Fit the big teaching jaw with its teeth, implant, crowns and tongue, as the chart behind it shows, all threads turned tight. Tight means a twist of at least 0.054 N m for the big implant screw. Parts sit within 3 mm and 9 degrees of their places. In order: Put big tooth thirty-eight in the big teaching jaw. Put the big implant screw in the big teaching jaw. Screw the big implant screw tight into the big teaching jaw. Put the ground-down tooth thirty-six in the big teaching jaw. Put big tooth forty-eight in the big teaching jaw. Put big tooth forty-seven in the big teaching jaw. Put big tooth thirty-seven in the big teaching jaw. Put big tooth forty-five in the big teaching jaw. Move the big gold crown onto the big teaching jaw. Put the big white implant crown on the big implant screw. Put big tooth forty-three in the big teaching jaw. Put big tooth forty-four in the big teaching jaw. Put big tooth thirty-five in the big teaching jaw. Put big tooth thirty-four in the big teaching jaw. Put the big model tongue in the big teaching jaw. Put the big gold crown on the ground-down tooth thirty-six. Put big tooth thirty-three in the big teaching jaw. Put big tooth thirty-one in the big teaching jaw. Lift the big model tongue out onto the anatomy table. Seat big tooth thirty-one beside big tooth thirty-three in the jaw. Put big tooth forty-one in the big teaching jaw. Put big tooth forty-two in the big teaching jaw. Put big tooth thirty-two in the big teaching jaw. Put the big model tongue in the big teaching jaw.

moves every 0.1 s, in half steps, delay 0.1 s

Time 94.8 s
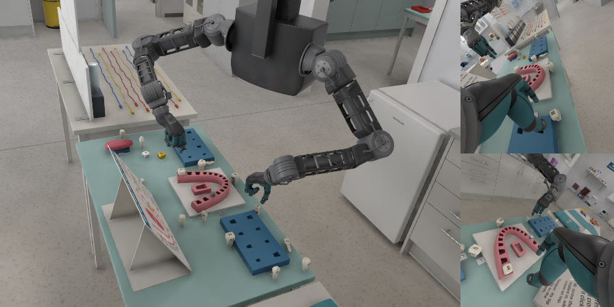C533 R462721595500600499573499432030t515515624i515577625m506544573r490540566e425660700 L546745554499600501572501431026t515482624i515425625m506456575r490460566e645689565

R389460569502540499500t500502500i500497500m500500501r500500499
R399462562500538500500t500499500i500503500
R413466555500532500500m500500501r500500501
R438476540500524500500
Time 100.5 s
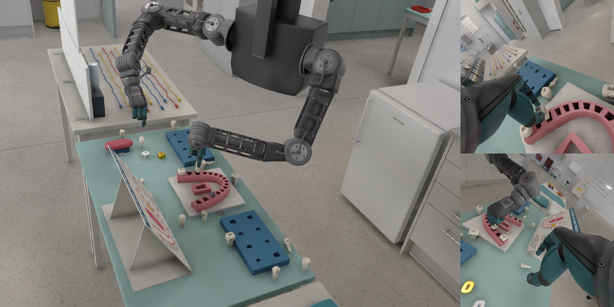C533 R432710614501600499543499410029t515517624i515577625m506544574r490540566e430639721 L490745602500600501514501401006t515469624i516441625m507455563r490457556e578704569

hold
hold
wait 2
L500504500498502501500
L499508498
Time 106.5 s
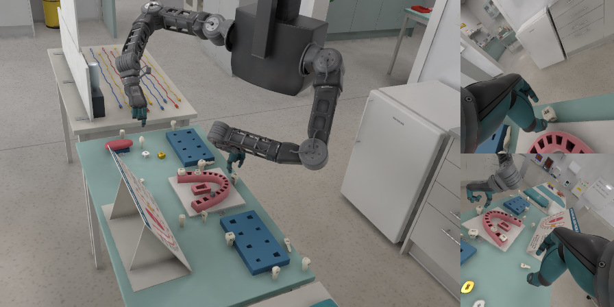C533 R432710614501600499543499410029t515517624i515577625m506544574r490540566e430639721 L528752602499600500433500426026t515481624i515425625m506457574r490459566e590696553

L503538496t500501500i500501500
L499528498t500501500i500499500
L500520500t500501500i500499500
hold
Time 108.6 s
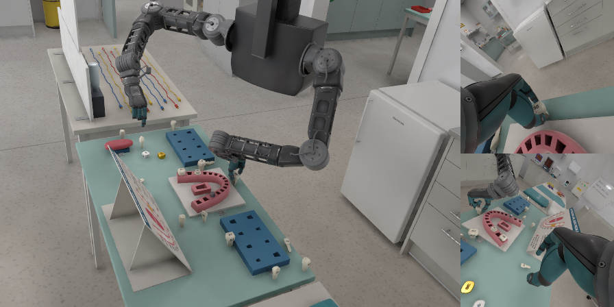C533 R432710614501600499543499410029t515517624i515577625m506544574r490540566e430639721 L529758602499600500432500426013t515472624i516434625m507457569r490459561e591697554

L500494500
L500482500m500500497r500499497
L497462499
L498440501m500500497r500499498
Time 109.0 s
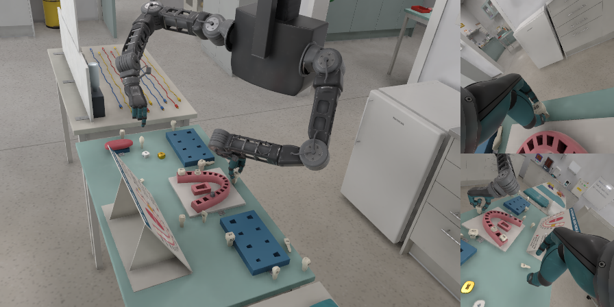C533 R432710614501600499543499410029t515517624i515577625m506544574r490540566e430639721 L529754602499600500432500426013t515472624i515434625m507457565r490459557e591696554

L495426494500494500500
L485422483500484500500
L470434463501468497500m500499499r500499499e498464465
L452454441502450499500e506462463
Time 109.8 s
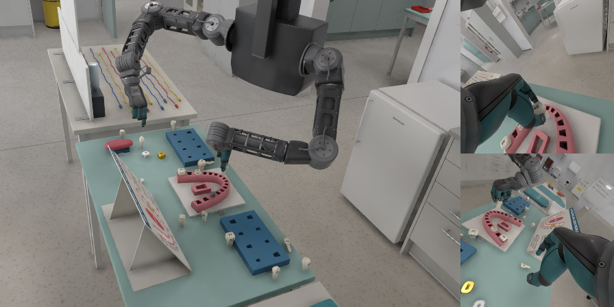C533 R432710614501600499543499410029t515517624i515577625m506544574r490540566e430639721 L514735584500600500483500401013t515472624i515434625m507456563r490457556e593688545

L425502404501416502500e508506503
L428506406501418502500
L439514419499428503500
L451524439498446501500
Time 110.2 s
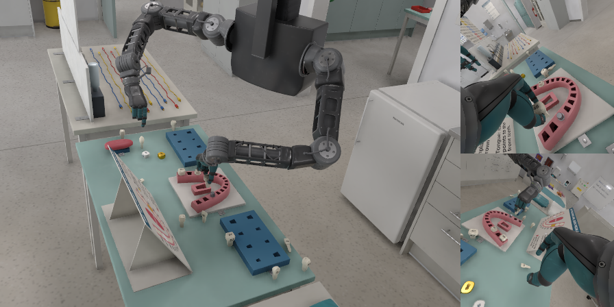C533 R432710614501600499543499410029t515517624i515577625m506544574r490540566e430639721 L499736563500600502542502409013t515472624i515434625m507456563r490457556e595689546

L470534463498466501500
L486538485498484501500
L498536496498494501500
L500526500
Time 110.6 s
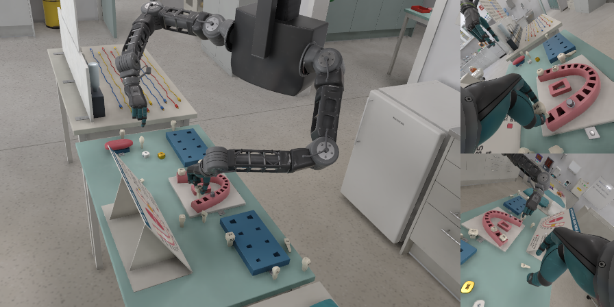C533 R432710614501600499543499410029t515517624i515577625m506544574r490540566e430639721 L493743557500600501561501421013t515472624i515434625m507456563r490457556e594691548

L500514500
L499506503
hold
hold
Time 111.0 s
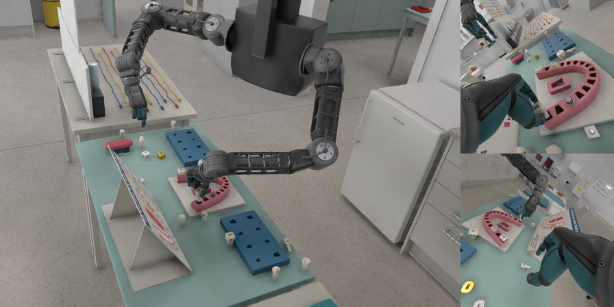C533 R432710614501600499543499410029t515517624i515577625m506544574r490540566e430639721 L493745557499600501561501421013t515472624i515434625m507456563r490457556e594692549

hold
L500502500
L500506500
L500510500
L500510500
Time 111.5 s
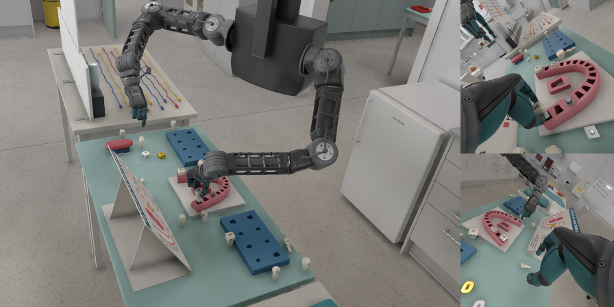C533 R432710614501600499543499410029t515517624i515577625m506544574r490540566e430639721 L493747557499600501561501421013t515472624i515434625m507456563r490457556e593692549

L502510499
L502510499
L500510500
L500510500
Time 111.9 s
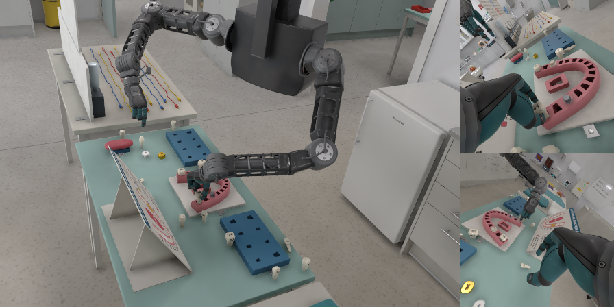C533 R432710614501600499543499410029t515517624i515577625m506544574r490540566e430639721 L493749557499600501561501421013t515472624i515434625m507456563r490457556e593693549

L499510498501500502500
L499510498
L500510500
L500510500
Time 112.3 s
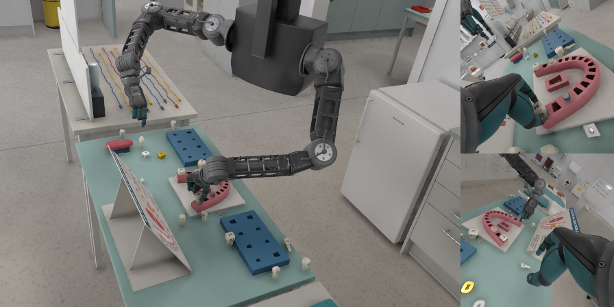C533 R432710614501600499543499410029t515517624i515577625m506544574r490540566e430639721 L493751557498600501561502421013t515472624i515434625m507456563r490457556e593693550

L500510500
L500510500
L500510500
L500510500
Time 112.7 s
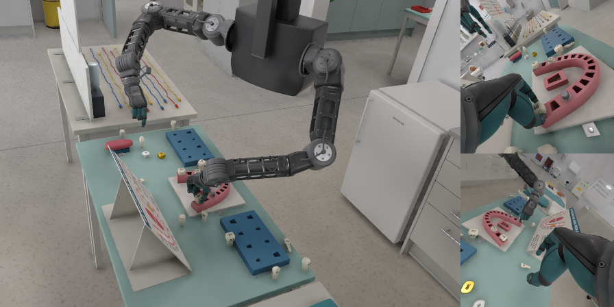C533 R432710614501600499543499410029t515517624i515577625m506544574r490540566e430639721 L493753557498600501561502421013t515472624i515434625m507456563r490457556e593694551

L500510500
L500510500
L500508500
L500500500t500488497m500499500
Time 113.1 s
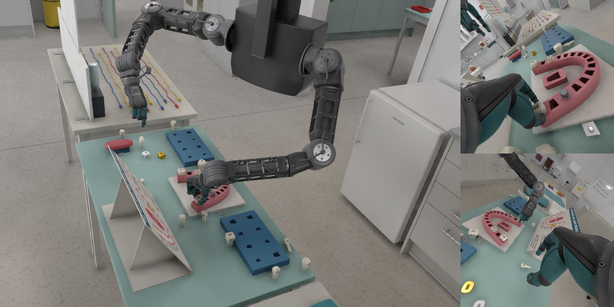C533 R432710614501600499543499410029t515517624i515577625m506544574r490540566e430639721 L493754556498600501561502421013t516472624i515434625m507456563r490457556e593694551

hold
hold
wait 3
Lt500491498i501509498
L501500502t500497499i500503499
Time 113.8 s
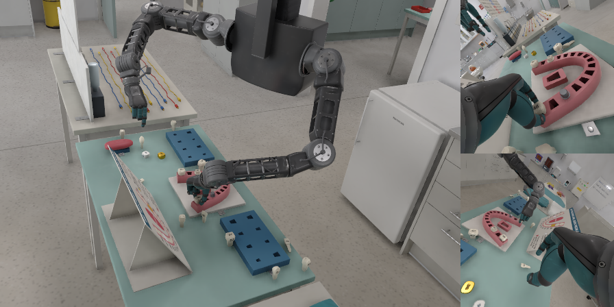C533 R432710614501600499543499410029t515517624i515577625m506544574r490540566e430639721 L493754556498600501561502421013t515472624i515434625m507455563r490457556e593694551

Lt500501500i500499500
Lt500503500i500497500
Lt500505500i500495500
Lt500506500i500495500m500501505r500502504
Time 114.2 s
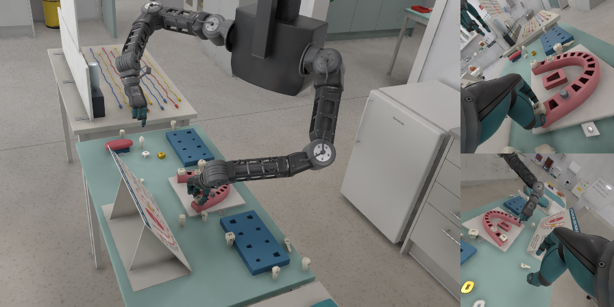C533 R432710614501600499543499410029t515517624i515577625m506544574r490540566e430639721 L493754557498600501561502421017t515475624i515431625m507455563r490457556e593694551

Lt500504500m500501506r500503506
Lm500500506r500502508
L500498500m500500506
L500490500m500501505r500500504
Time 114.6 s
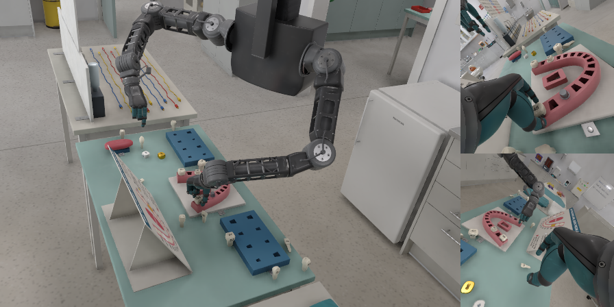C533 R432710614501600499543499410029t515517624i515577625m506544574r490540566e430639721 L493754557498600501561502421024t514479624i515427625m507456569r490460563e593694551

L500478500
L499462503
L499450512500498500500t501506500i500494500r500500501
L499448534500494500500
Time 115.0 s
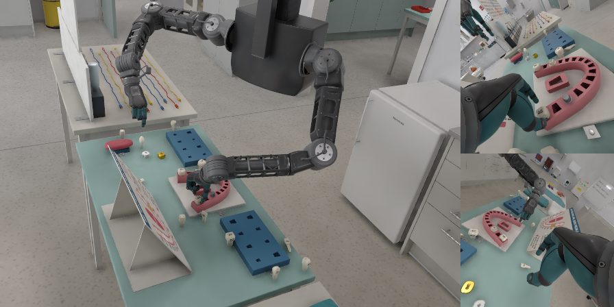C533 R432710614501600499543499410029t515517624i515577625m506544574r490540566e430639721 L493748557498600501561502421023t514480624i515427625m507457573r490460565e594693550

L498456562500490500500m500500501
L497476591500486500500t500502500
L498496611500482500500
L496508621500480500500
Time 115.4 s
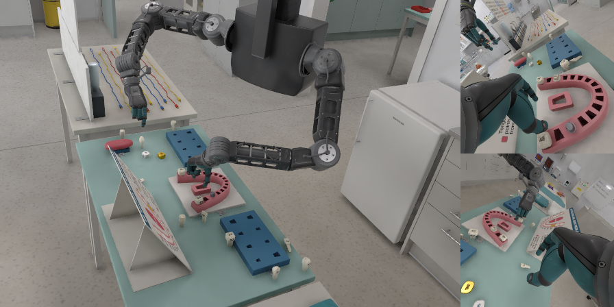C533 R432710614501600499543499410029t515517624i515577625m506544574r490540566e430639721 L493741572498600500568501427032t515485624i515421625m507457574r490460566e597694550

L496510625500478500500
L497510631500478500500
L498512633500478500500
L498510620500482500500
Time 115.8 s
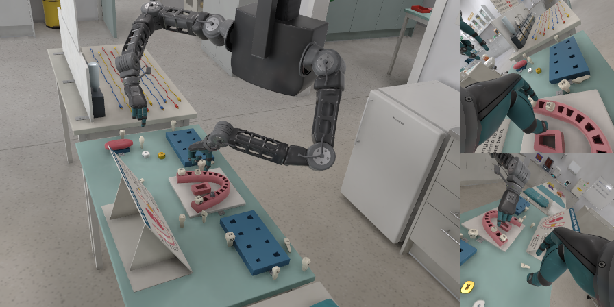C533 R432710614501600499543499410029t515517624i515577625m506544574r490540566e430639721 L492744602499600500580501440032t515486624i515421625m507457574r490460566e596703562

L497506596500484500500
L498504564500488500500
L500504540
L500502518500498500500
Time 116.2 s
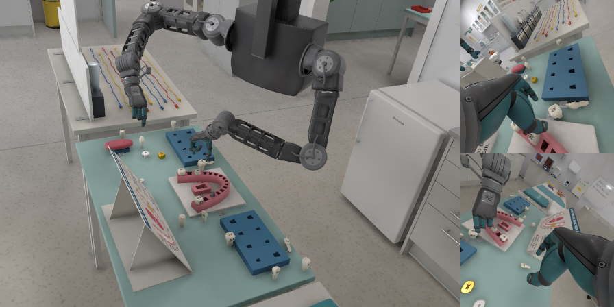C533 R432710614501600499543499410029t515517624i515577625m506544574r490540566e430639721 L491745617499600500585500447032t515486624i515421625m507457574r490460566e595708570

hold
hold
hold
L502510504
L505520509t500496500i500504500
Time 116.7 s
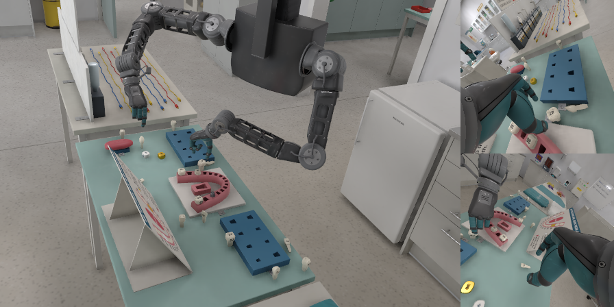C533 R432710614501600499543499410029t515517624i515577625m506544574r490540566e430639721 L491745618499600500585500448032t515486624i515421625m507457574r490460566e594709571

L508532512502498499500t500495500m500500499r500500499
L508542512t500497500m499500500r500499500
L506544508t500496500i500504500m500500499
L502538504t499500500i500501500m500500501r500500501
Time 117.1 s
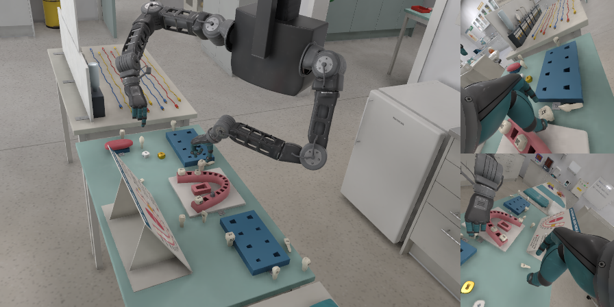C533 R432710614501600499543499410029t515517624i515577625m506544574r490540566e430639721 L493754621500600501586500449026t515481624i515425625m506457574r490459566e596710574

L501528502i500499500
L500520500t500501500
L500510500i500499500
L500504500
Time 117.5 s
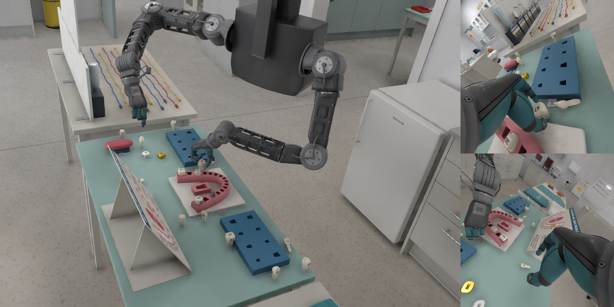C533 R432710614501600499543499410029t515517624i515577625m506544574r490540566e430639721 L493758621500600500586500449026t515482624i515425625m506457575r490460567e597710575

hold
Lt500495500i500505500
hold
Li500505500
Lt500496500i500505500
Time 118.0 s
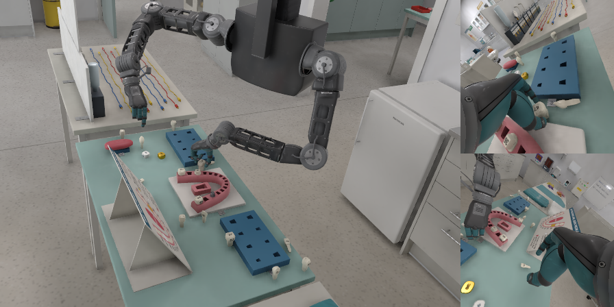C533 R432710614501600499543499410029t515517624i515577625m506544574r490540566e430639721 L493758621500600501586501449020t515478624i515429625m506457575r490460567e597710575

Lt500496500i500505500
Lt500496500i500505500
Lt500499500i500505500
Lt500497499i500504499m500500499r500500499
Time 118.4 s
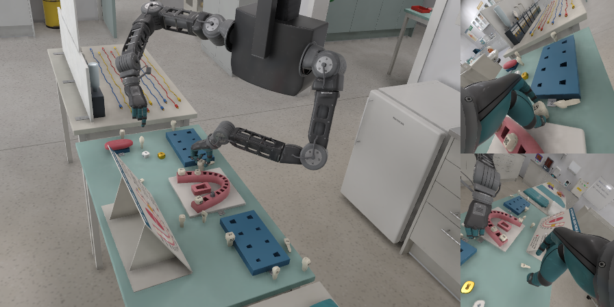C533 R432710614501600499543499410029t515517624i515577625m506544574r490540566e430639721 L493758621500600501586501449015t515475625i515433626m506457575r490460567e597710575

Lt501492498i501507498m500500497r500500497
Lt501487497i502510497
Lt501488497m500500497r500500497
Lt501488497i501511497m500500497r500500497
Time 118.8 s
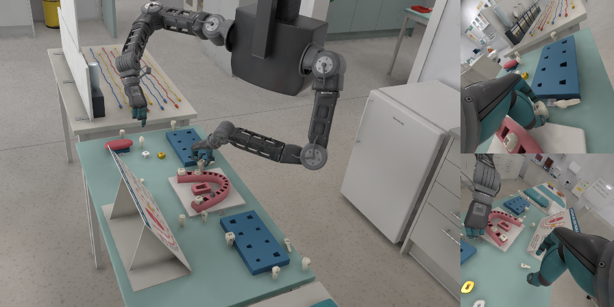C533 R432710614501600499543499410029t515517624i515577625m506544574r490540566e430639721 L493758621500600500586501449014t515474624i516434625m507457572r490460564e597710575

Lm500500497r500500497
Lm500500497r500500497
hold
Lm500500497r500499497e494492483
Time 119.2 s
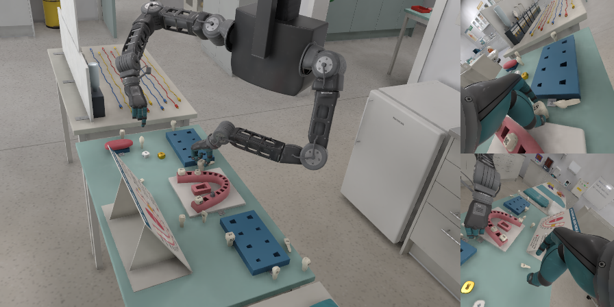C533 R432710614501600499543499410029t515517624i515577625m506544574r490540566e430639721 L493758621500600500586501449014t515474624i515434625m507457568r490460560e597710575

Le483478457
L499498498m500500497r500499498e475466441
Le469460439
L499500498m500499498r500499498e466458441
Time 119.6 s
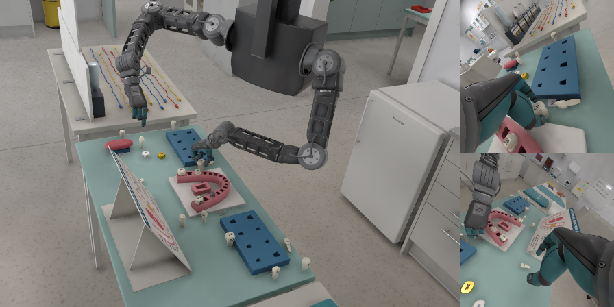C533 R432710614501600499543499410029t515517624i515577625m506544574r490540566e430639721 L493758621500600500586500449014t515474624i515434625m507457565r490458557e592704564

Le464456446
Le463454449
Lt500489498m500499499r500499500e461450455
L498498501e459448458
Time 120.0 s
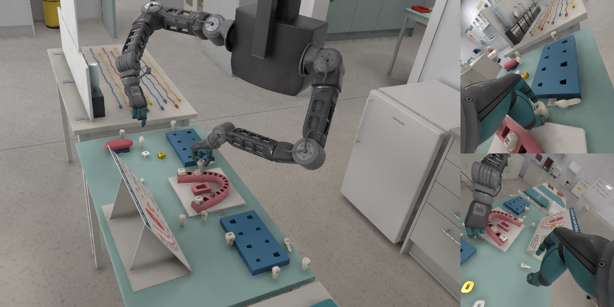C533 R432710614501600499543499410029t515517624i515577625m506544574r490540566e430639721 L493758621500600500586500449014t515474624i515434625m507455564r490457556e584695554

Le457446463
L499498498e457446468
Le456446471
L500498500e457448477
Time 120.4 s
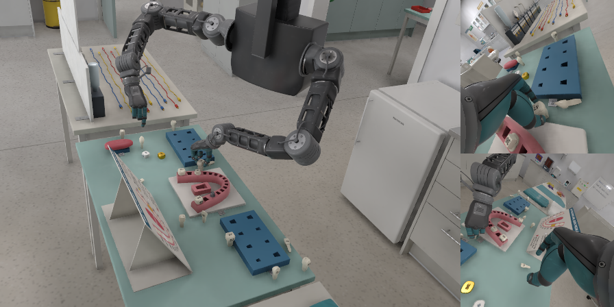C533 R432710614501600499543499410029t515517624i515577625m506544574r490540566e430639721 L493758621500600500586500449015t515474624i515434625m507455563r490457556e575683547

L500488500e473460482
L498470501501500502500e489472488
L500446500
L499426498500498500500
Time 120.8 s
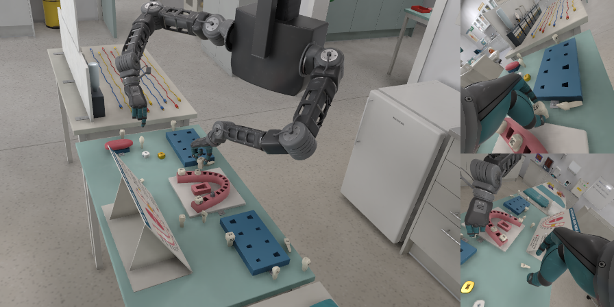C533 R432710614501600499543499410029t515517624i515577625m506544574r490540566e430639721 L493754621499600500586501449015t515474624i515434625m507455563r490457556e572678544

L499420489502488499500
L501426479502474499500
L505448466499454498500e534510492
L506472454499436498500e539530503
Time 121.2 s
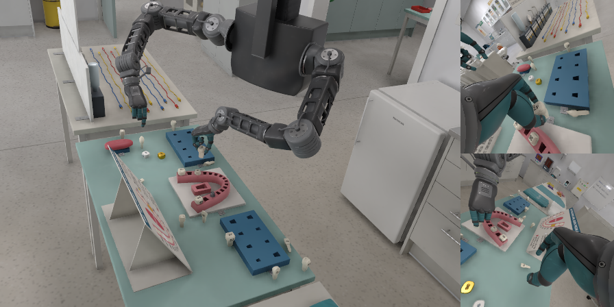C533 R432710614501600499543499410029t515517624i515577625m506544574r490540566e430639721 L493738618499600501592501460015t515474624i515434625m507455563r490457556e574673540

L508488445500422500500e541544511
L509498437500414500500e536548518
L509502433500410500500e524546526
L507502434500410500500e513544529
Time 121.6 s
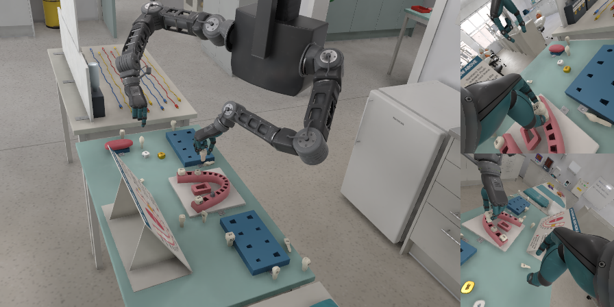C533 R432710614501600499543499410029t515517624i515577625m506544574r490540566e430639721 L495736604499600501597500525015t515474624i515434625m507455563r490457556e584683543

L507502434499410498500e501542533
L507502434497410499500e489534532
L506502436497412499500e480522528
L507502438499416498500e479522529
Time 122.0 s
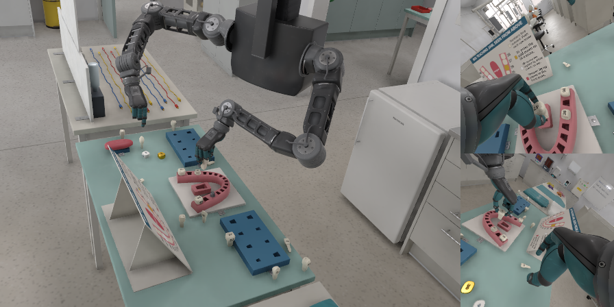C533 R432710614501600499543499410029t515517624i515577625m506544574r490540566e430639721 L496736590499600501561500579015t515474624i515434625m507455563r490457556e583690549

L507502438499414498500e480528532
L507502438499414498500e479526533
L505502448500428500500e465488502
L503502458500444500500e447436462
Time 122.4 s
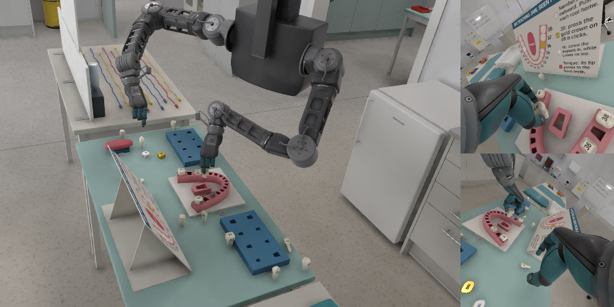C533 R432710614501600499543499410029t515517624i515577625m506544574r490540566e430639721 L498736578499600502507498600015t515474624i515434625m507455563r490457556e578692553

L503498461499452498500e442414451
L503498458499448498500e450422463
L507502452502434499500e459434476
L507508447502428499500e465446484
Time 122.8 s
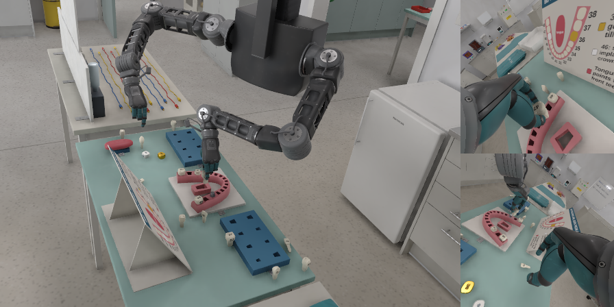C533 R432710614501600499543499410029t515517624i515577625m506544574r490540566e430639721 L499736570499600501474499597015t515474624i515434625m507455563r490457556e570680546

L505516453500438500500e478472496
L503528467500454500500e492502506
L504538485502474499500
L502538495
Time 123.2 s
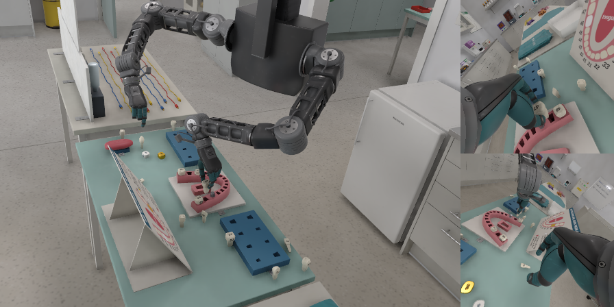C533 R432710614501600499543499410029t515517624i515577625m506544574r490540566e430639721 L500741561498600501437498578015t515474624i515434625m507455563r490457556e565673545

L501528497
L501518497
L500510500
hold
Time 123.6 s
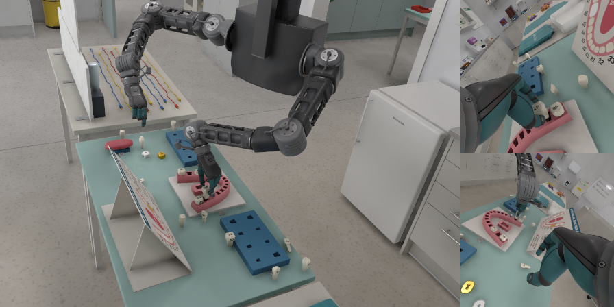C533 R432710614501600499543499410029t515517624i515577625m506544574r490540566e430639721 L500746561499600501436498577015t515474624i515434625m507455563r490457556e565676547

L500500500
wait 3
L499502503
L500504504499500498500
L500508504
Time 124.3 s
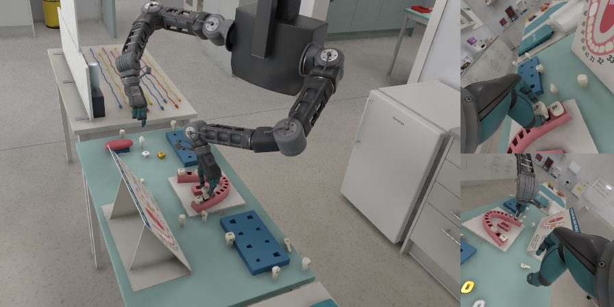C533 R432710614501600499543499410029t515517624i515577625m506544574r490540566e430639721 L500746561499600501436498577015t515474624i515434625m507455563r490457556e565676547

L499510503
L500510500
L500510500
L500510500
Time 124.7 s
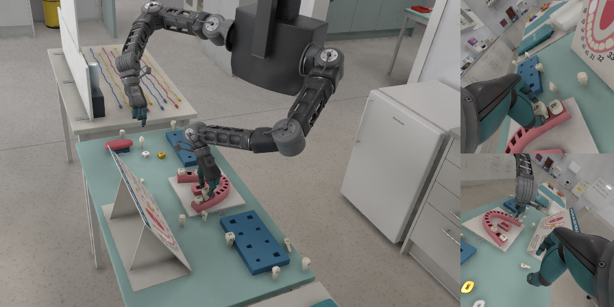C533 R432710614501600499543499410029t515517624i515577625m506544574r490540566e430639721 L500748561499600501436499577015t515474624i515434625m507455563r490457556e564677548

L500510500
L500510500
L500512500
L500512500
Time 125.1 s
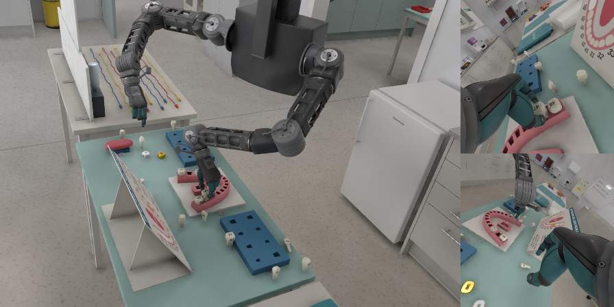C533 R432710614501600499543499410029t515517624i515577625m506544574r490540566e430639721 L500751561500600501436499577015t515474624i515434625m507455563r490457556e564678549

L500510500
L500510500
L500510500
L500510500
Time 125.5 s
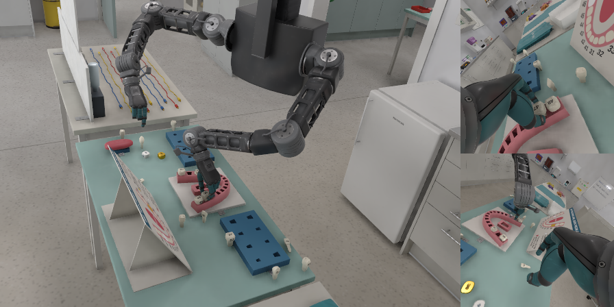C533 R432710614501600499543499410029t515517624i515577625m506544574r490540566e430639721 L500753561499600501436499577015t515474624i515434625m507455563r490457556e564679549

L500510500
L500510500
L500510500
L500508500
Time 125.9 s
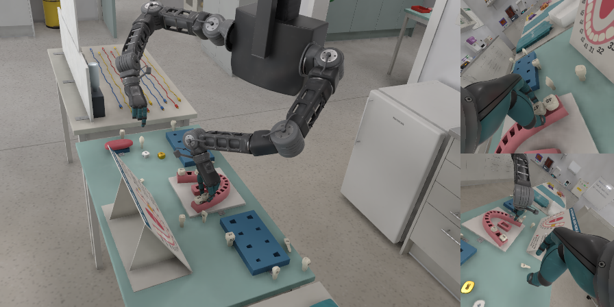C533 R432710614501600499543499410029t515517624i515577625m506544574r490540566e430639721 L500755561499600501436499577015t514474624i515434625m507455563r490457556e564680550

L500500500
hold
Lt502488497
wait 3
Lt502490498i502510498
Lt501495499i501504499
Lt500501500i500499500
